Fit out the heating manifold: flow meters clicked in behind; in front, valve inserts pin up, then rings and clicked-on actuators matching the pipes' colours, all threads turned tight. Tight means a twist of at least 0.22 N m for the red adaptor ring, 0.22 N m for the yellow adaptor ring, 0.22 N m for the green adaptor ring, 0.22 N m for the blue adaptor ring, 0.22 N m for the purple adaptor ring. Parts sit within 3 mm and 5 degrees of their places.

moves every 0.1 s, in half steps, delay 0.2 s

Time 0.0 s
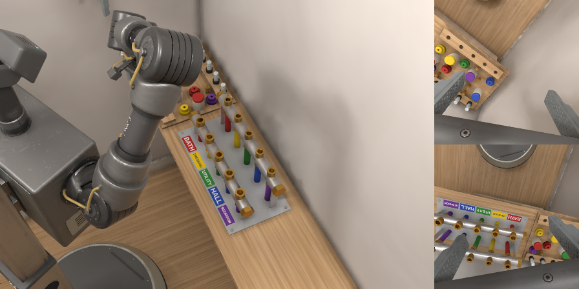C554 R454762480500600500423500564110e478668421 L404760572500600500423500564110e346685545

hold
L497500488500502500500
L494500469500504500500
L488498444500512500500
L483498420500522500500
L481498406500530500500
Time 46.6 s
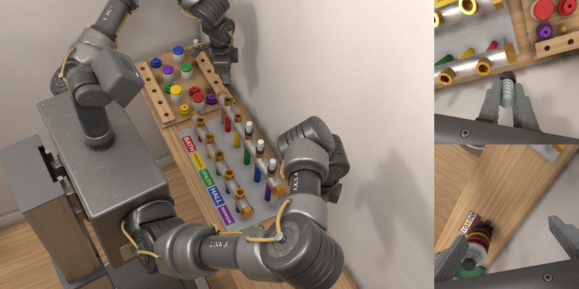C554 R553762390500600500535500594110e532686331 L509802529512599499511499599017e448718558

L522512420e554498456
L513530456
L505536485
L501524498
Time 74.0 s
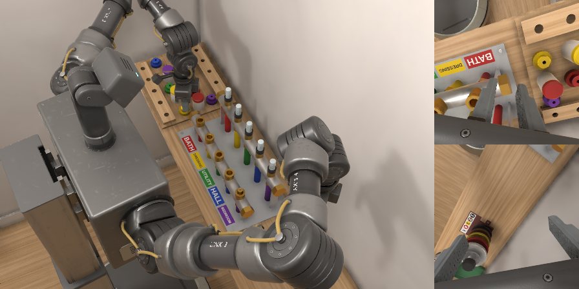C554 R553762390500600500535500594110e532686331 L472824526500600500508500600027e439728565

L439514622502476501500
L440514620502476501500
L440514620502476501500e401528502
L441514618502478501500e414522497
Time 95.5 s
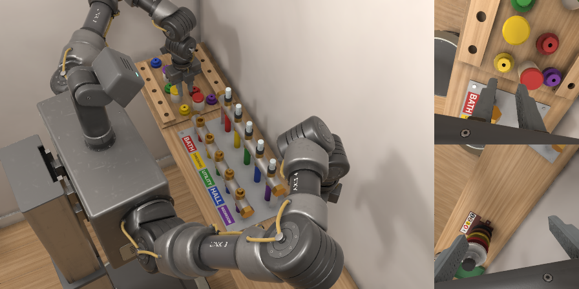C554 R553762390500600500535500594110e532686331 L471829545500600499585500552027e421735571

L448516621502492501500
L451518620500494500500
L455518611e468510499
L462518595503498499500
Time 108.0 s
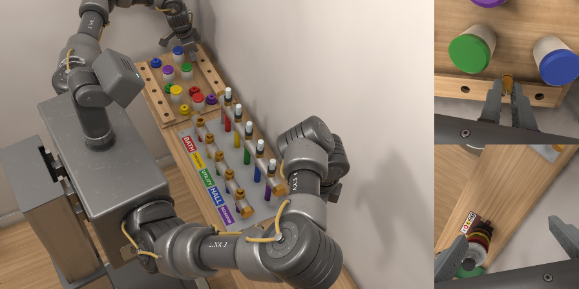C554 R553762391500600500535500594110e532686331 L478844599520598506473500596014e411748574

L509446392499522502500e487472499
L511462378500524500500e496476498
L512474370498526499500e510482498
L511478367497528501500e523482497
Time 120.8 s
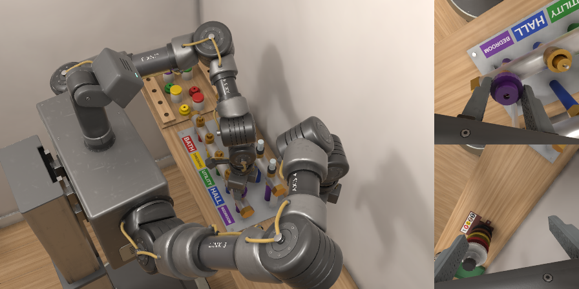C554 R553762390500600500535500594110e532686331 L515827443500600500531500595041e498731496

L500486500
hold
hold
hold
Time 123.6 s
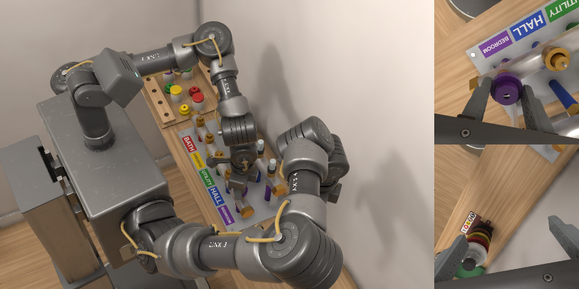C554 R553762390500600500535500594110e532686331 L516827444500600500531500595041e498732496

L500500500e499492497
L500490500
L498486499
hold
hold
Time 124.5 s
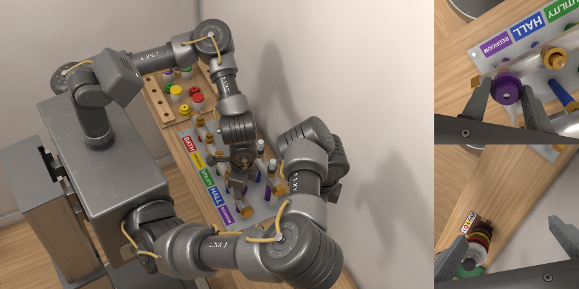C554 R553762390500600500535500594110e532686331 L515825444500600500531500595041e498730496

L498510499
L500512500
L500512500
hold
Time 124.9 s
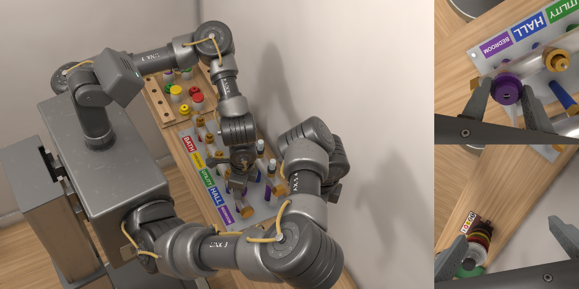C554 R553762390500600500535500594110e532686331 L515827443500600500530500595041e498731496

hold
hold
L498500504
L498488504
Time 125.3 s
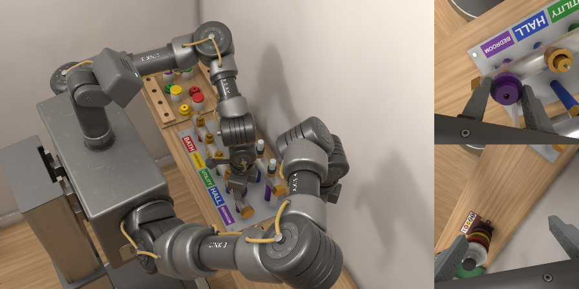C554 R553762390500600500535500594110e532686331 L515827443500600499530501595041e498731496

L499486502
L500492500
hold
hold
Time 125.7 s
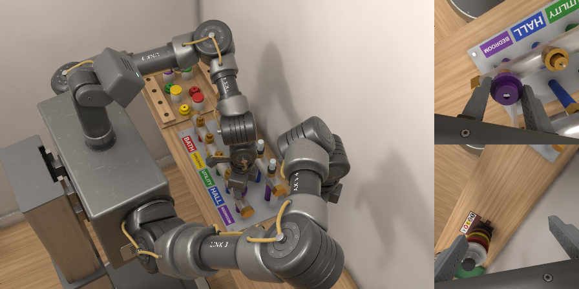C554 R553762390500600500535500594110e532686331 L515826443500600500531500595041e498730496

L501502498
L501506498
L501508498501500498500
L500510500
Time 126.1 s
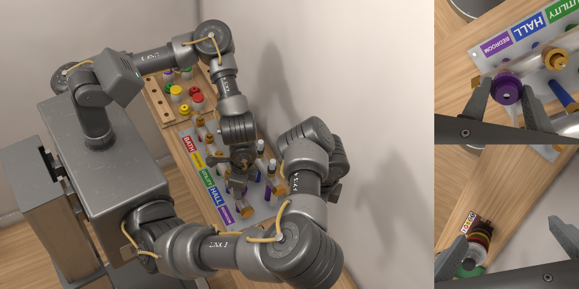C554 R553762390500600500535500594110e532686331 L515826443500600500530500595041e498730496

L500510500
L500510500
L500508500
hold
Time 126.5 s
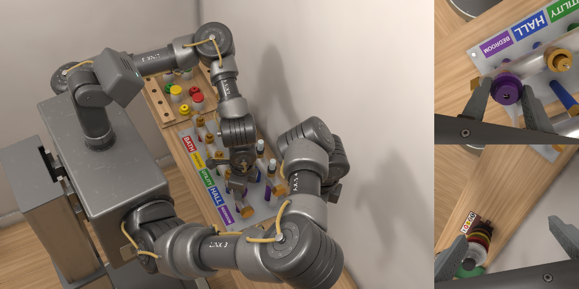C554 R553762390500600500535500594110e532686331 L516828443500600500531500595041e499732495

hold
L500504500500548500500
L502504501500596500500e497476488
L502504501500618500500
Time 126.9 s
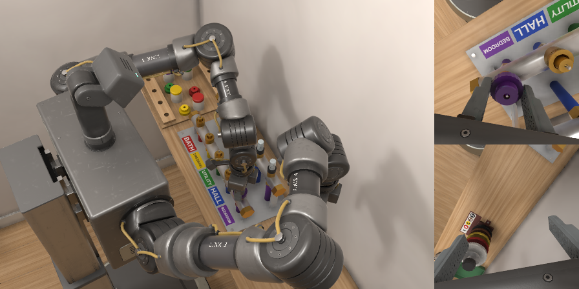C554 R553762390500600500535500594110e532686331 L515828443500600500534500594041e499732495

L502504501500618500500
L502504501500620500500
L502504501500620500500e495472482
L502504501500620500500
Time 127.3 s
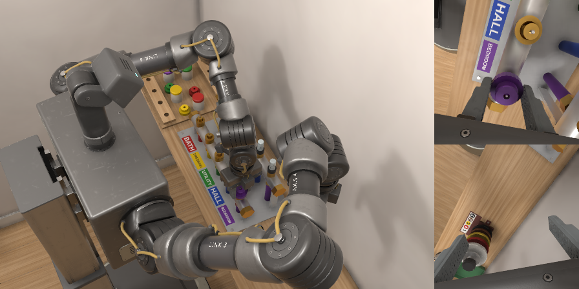C554 R553762390500600500535500594110e532686331 L515828443500600500592500539041e498727493

L502502501501620498500e498490495
L502502501501618498500
L502502501500618500500e501504503
L502502501500618500500
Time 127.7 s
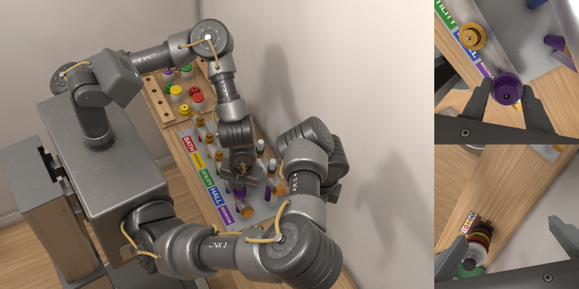C554 R553762390500600500535500594110e532686331 L515828443500600500590500456041e497723490

L502502501501618498500e500502500
L502502501501620498500e500500500
L502502501500618500500
L502502501500620500500e501502503
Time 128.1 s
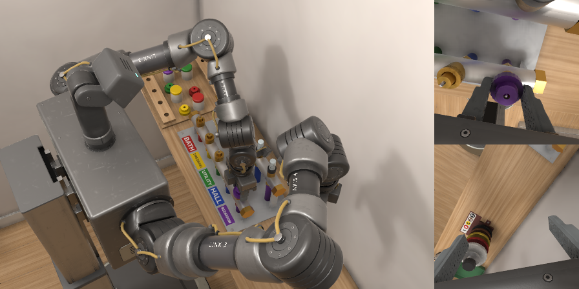C554 R553762390500600500535500594110e532686331 L515828443500600500536500407041e497723490

L502502501500620500500
L502502501500616500500e501506507
L502502501500618500500
L502502501500618500500e501504503
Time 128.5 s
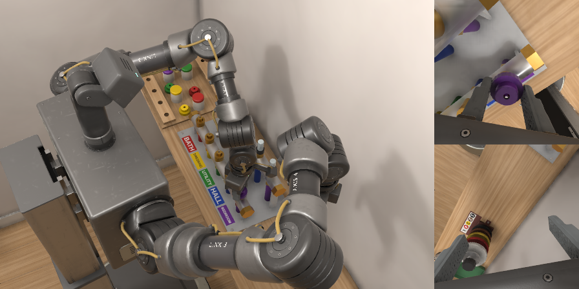C554 R553762390500600500535500594110e532686331 L515828443500600500453500412041e497722490

L502502501501618498500
L502502501500618500500e501506503
L502502501500618500500
L502502501500620500500e501504503
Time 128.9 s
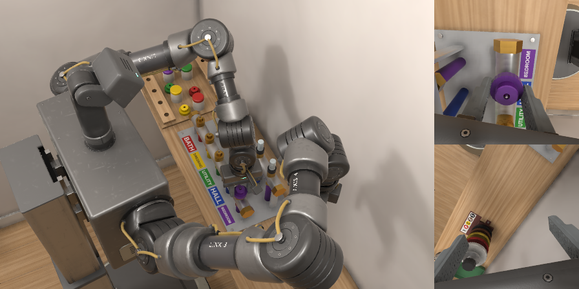C554 R553762390500600500535500594110e532686331 L515828443500600500402500478041e497722490

L502502501501616498500
L502502501500618500500e498492495
L502502501500612500500
L502502501501572498500
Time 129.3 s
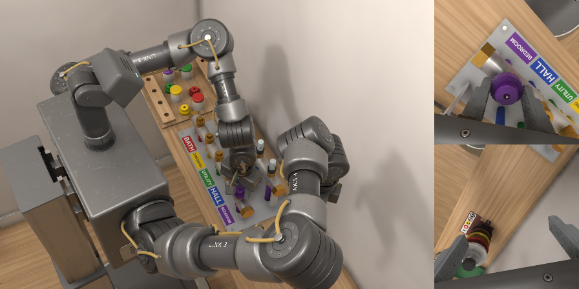C554 R553762390500600500535500594110e532686331 L515828443500600500426500567041e497722490

L502500501500526500500
hold
hold
L502500501500500500510
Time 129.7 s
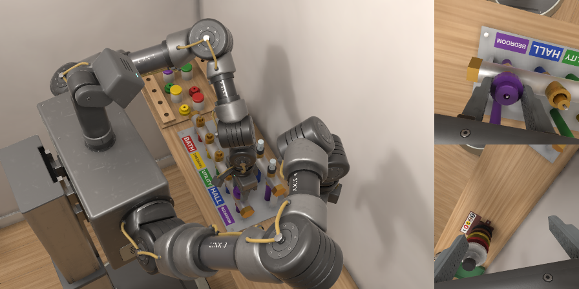C554 R553762390500600500535500594110e532686331 L516828443500600500460500592041e496720488

L502500501501500498508
hold
hold
L498500499499490502500
L498500499497450501500
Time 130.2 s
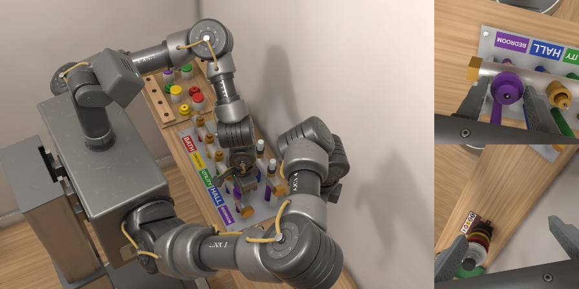C554 R553762390500600500535500594110e532686331 L516829443500600501461500592049e496720488

L500500500498406499500
L499500502500384500500
L499500502500378500500
L500500500500378500500
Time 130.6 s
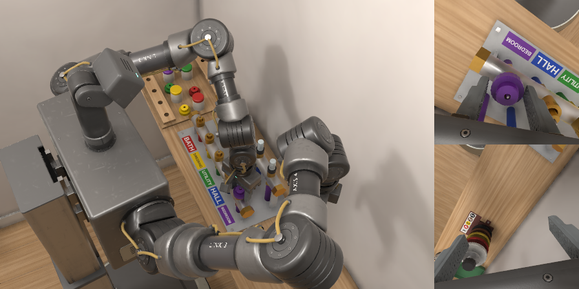C554 R553762390500600500535500594110e532686331 L516829443500600500424500565049e497722490

L500500500500378500500
L500500500500378500500e504522511
L500500500500378500500
L500500500500378500500
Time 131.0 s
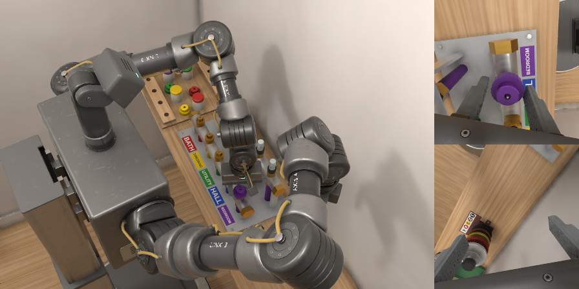C554 R553762390500600500535500594110e532686331 L516828443500600500400500493049e498728494

L500500500500380500500
L500500500500380500500
L498500499500380500500e501508503
L497500501500378500500e499494502
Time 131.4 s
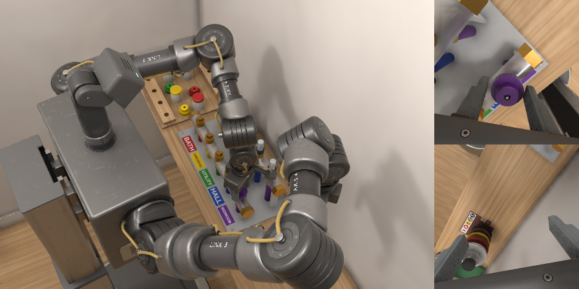C554 R553762390500600500535500594110e532686331 L516828443500600500442500418049e499734496

L500498500500376500500
L500500500500378500500e500500500
L500500500500378500500
L500498500500378500500e500494496
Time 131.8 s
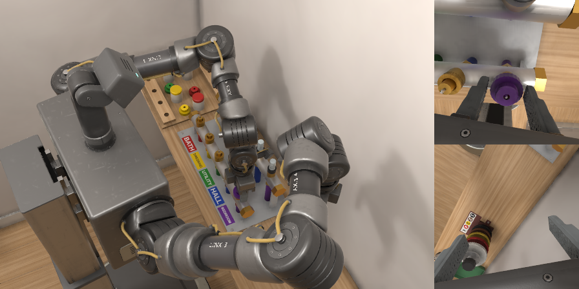C554 R553762390500600500535500594110e532686331 L516828443500600500537500407049e499735497

L498500499498380499500e499494502
L499500502500378500500e500500500
L500500500499386502482e499494502
L500500500500426500500
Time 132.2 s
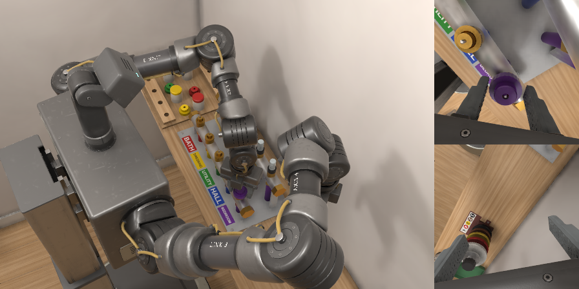C554 R553762390500600500535500594110e532686331 L516828443501600500591500460049e499735496

L500500500500472500500
hold
hold
hold
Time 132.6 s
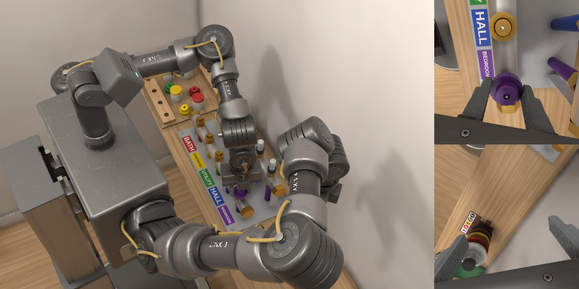C554 R553762390500600500535500594110e532686331 L515828443500600500599500513040e499734496

L502500501500508500500
L502500501500546500500
L502500501500588500500
L502500501500612500500e496472489
L502500501500616500500
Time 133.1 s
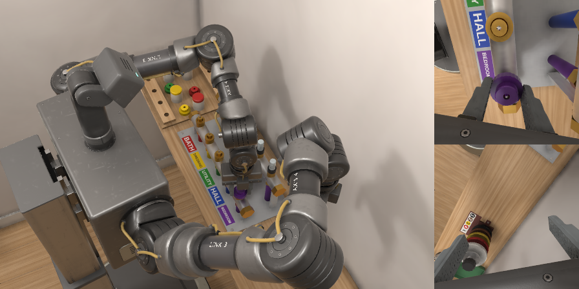C554 R553762390500600500535500594110e532686331 L515828443500600500600500501040e499734496

L502500501500614500500
L502500501500614500500
L500500500500614500500e495470487
L500500500500614500500
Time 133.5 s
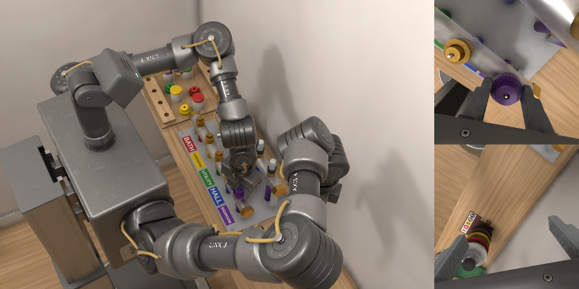C554 R553762390500600500535500594110e532686331 L516828443500600500570500428040e498729494

L500500500500614500500
L500500500500614500500e497486492
L500500500500614500500e499494497
L502500501500614500500
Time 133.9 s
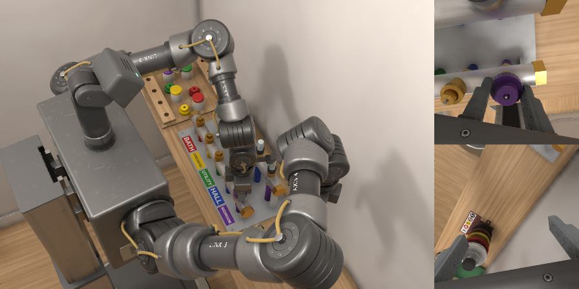C554 R553762390500600500535500594110e532686331 L516829443500600500494500400040e497724491

L502500501500614500500e500500500
L502500501500614500500
L502500501500614500500e500504504
L502500501500614500500
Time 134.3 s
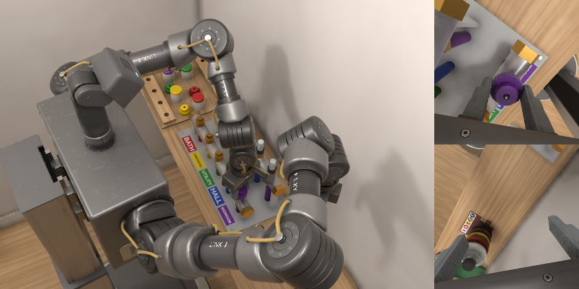C554 R553762390500600500535500594110e532686331 L516829443500600500423500436040e497722490

L502500501500614500500e501506507
L502500501500616500500
L502500501500614500500e501502503
L502500501500614500500e500500504
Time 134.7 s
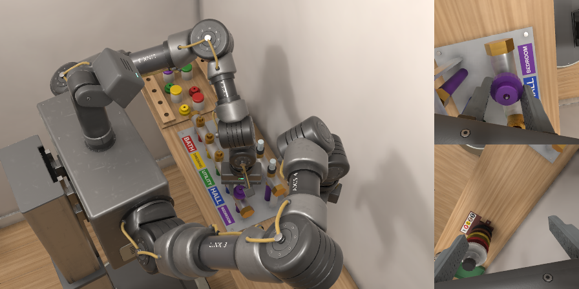C554 R553762390500600500535500594110e532686331 L515829443500600500401500513040e497723490

L502500501500612500500
L502500501500606500500
L502500501500570500500
hold
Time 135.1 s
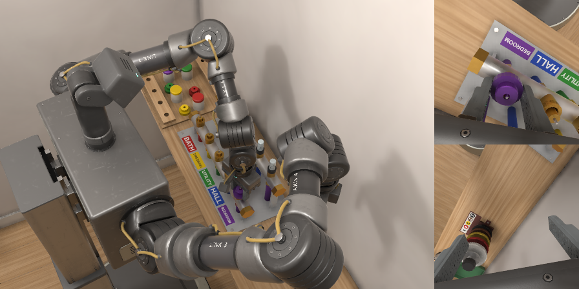C554 R553762390500600500535500594110e532686331 L515829443500600500442500581040e497722490

hold
hold
L500500500500500500500
hold
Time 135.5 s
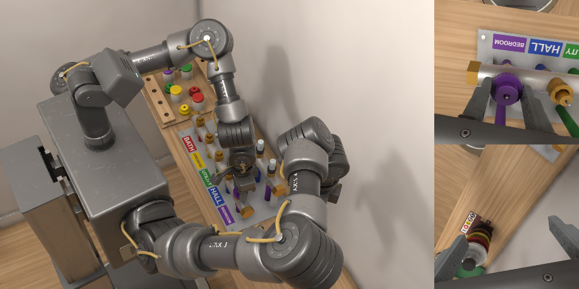C554 R553762390500600500535500594110e532686331 L515829443500600500470500595040e497720488

hold
hold
L500500500500500500510
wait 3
L500500500500496500500
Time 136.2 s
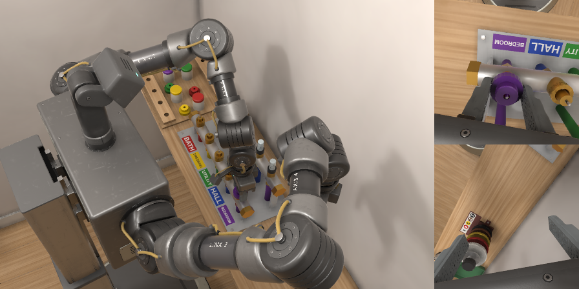C554 R553762390500600500535500594110e532686331 L515829443500600500470500595048e497720488

L500500500500462500500
L502500501500420500500
L501500503500394500500
L499498502500388500500
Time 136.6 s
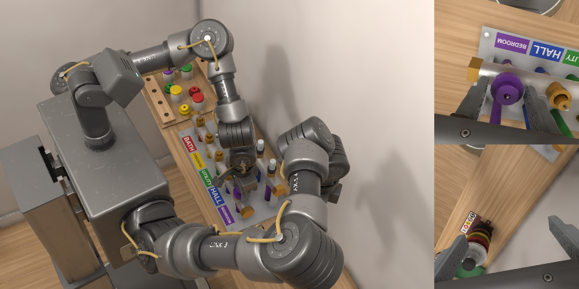C554 R553762390500600500535500594110e532686331 L516829443500600500452500588050e497721489

L500500500500386500500
L500500500500388500500
L500500500500388500500
L500500500500386500500
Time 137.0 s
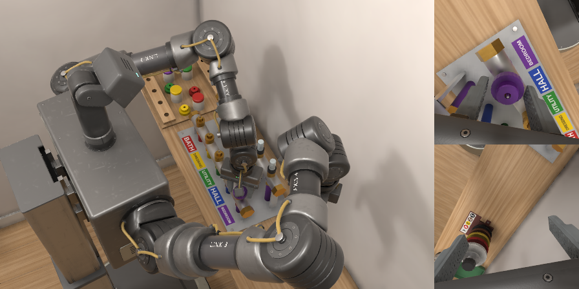C554 R553762390500600500535500594110e532686331 L516829443500600500403500526050e498726492

L500500500500386500500
L499500502500386500500e502520510
L500500500500386500500
L500500500500386500500
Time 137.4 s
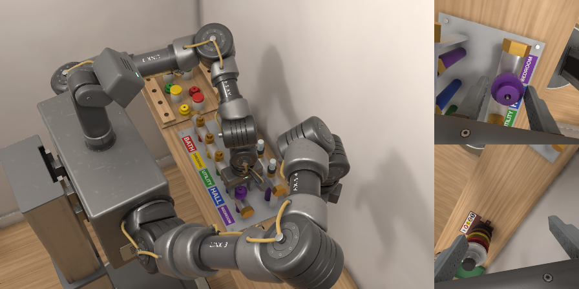C554 R553762390500600500535500594110e532686331 L516829443500600500415500447050e499732495

L498500499500386500500e500502500
L499500502500386500500
L500498500500388500500e501506498
L498500499500388500500e500496496
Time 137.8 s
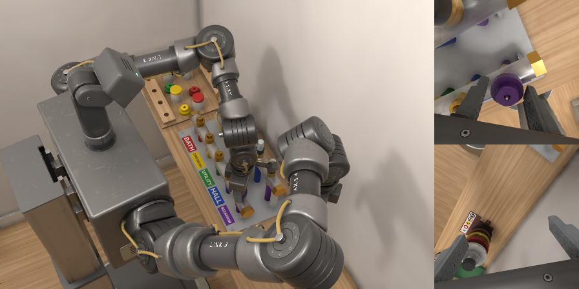C554 R553762390500600500535500594110e532686331 L516829443500600500472500404050e499735497

L500500500500386500500
L500500500500388500500e500500500
L500500500500386500500e500492496
L500498500500386500500
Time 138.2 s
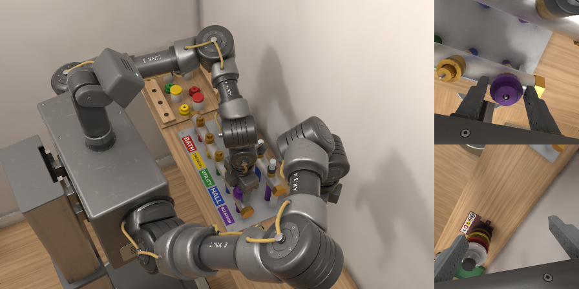C554 R553762390500600500535500594110e532686331 L516829443500600500559500420050e499736497

L498500499499386502500e500500500
L500500500499390502481e500498500
L500500500500424500500
L497500501500468500500
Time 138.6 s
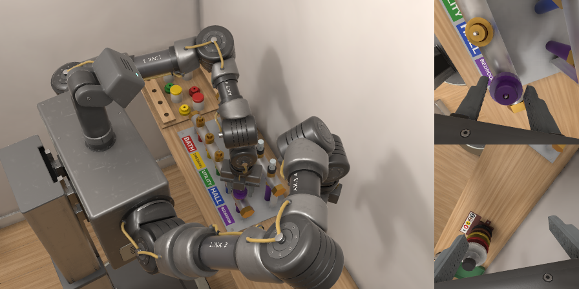C554 R553762390500600500535500594110e532686331 L516829443500600500599500489050e499736497

hold
hold
hold
L502498501500504500500
L502498501500538500500
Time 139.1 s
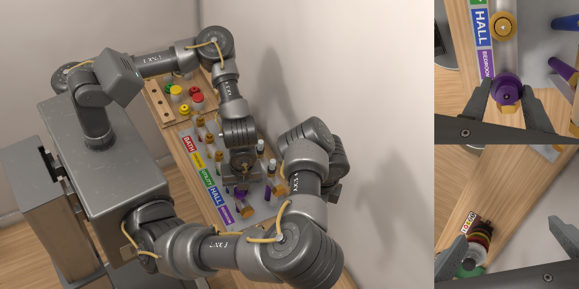C554 R553762390500600500535500594110e532686331 L515829443500600500599500513041e499736497

L502498501501580498500
L502500501501606498500e497472488
L502500501501614498500
L502500501501616498500
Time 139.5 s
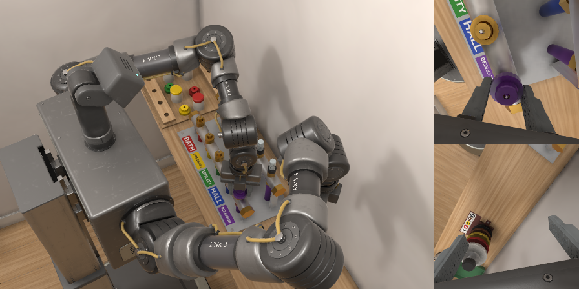C554 R553762390500600500535500594110e532686331 L515829443500600500597500476041e499735496

L502500501501616498500
L502500501501616498500
L502500501500614500500e495470482
L502500501500614500500
